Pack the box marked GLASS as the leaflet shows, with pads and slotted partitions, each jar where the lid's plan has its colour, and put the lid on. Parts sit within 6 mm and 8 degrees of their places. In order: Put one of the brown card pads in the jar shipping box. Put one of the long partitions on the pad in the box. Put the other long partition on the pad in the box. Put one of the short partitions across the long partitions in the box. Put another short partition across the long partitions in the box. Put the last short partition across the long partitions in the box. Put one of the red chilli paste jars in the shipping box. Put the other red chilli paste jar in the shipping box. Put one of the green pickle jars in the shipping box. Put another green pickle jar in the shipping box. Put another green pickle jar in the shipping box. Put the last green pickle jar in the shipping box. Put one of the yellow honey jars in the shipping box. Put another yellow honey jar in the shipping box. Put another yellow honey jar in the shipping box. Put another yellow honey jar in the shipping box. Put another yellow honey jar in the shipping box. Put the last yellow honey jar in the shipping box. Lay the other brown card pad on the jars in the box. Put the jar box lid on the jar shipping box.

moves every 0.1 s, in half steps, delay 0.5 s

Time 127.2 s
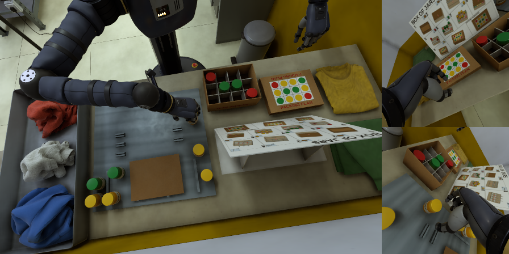C574 R481659301499599483599503514044t515507624i515587625m506544574r490540566l479539559e382608317 L597647373500600500485500599013t515473624i515434625m507456574r490460566l478461559e592610476

R413502437492530499500
R415502435492530499500
R415504435493530500500
R415504435493530500500e470498531
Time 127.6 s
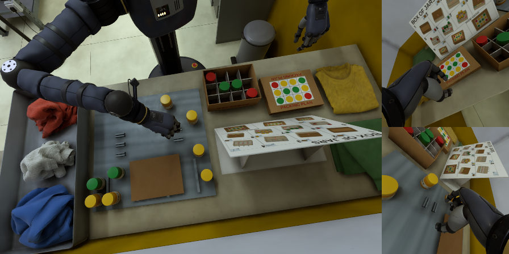C574 R464660289495597478600503493044t515507624i515587625m506544574r490540566l479539559e368608325 L597647373500600500485500599013t515473624i515434625m507456574r490460566l478461559e592610476

R413502437493532500500e474496529
R414502438492532499500
R421502441492528499500
R429502445493524500500
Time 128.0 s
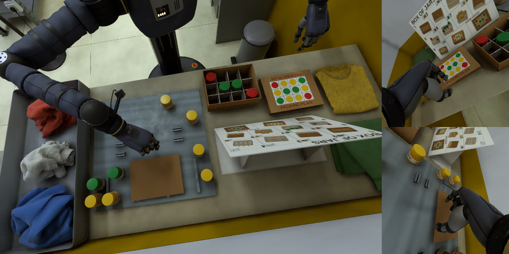C574 R443660273490596474595501468044t515507624i515587625m506544574r490540566l479539559e358610333 L597647373500600500485500599013t515473624i515434625m507456574r490460566l478461559e592610476

R445502458494520502500
R461500473496514501500
R481498487
R495500496500502500500
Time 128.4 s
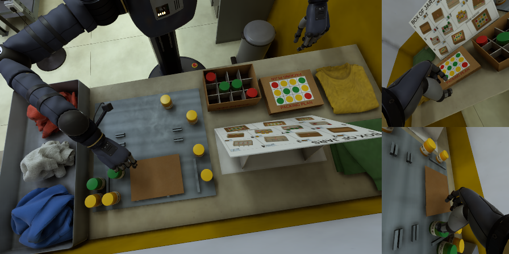C574 R427661261486595472586498449044t515507624i515587625m506544574r490540566l479539559e353610339 L597647373500600500485500599013t515473624i515434625m507456574r490460566l478461559e592610476

hold
hold
hold
R501514502t500508500i500492500
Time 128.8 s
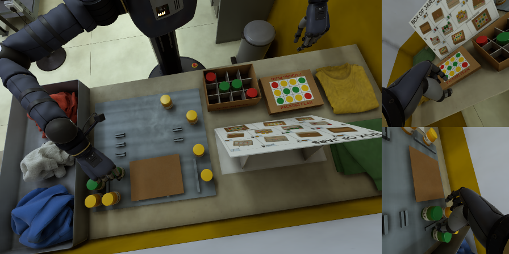C574 R417661254482594471580497441044t515507624i515587625m506544574r490540566l479539559e352610340 L597647373500600500485500599013t515473624i515434625m507456574r490460566l478461559e592610476

R502528503498500501500t500512500i500488500
R502530503t500512500i500488500
R501524502t500510500i500489500
R500514503t500508500i500495500
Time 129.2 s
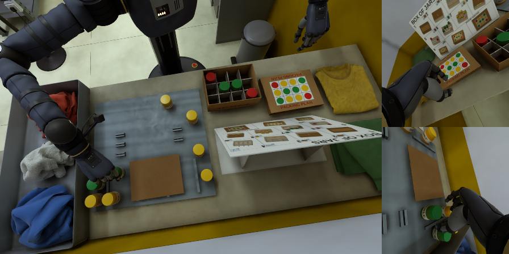C574 R418661254482594471580497440044t515507624i515587625m506544574r490540566l479539559e352610340 L597647373500600500485500599013t515473624i515434625m507456574r490460566l478461559e592610476

Rt501497500i500499500
R500502500t502502499i501493498m500500499r500500499
Rt502507498i502487497m500500497r500500497l500500498
Rt501512498i502486497l501500497
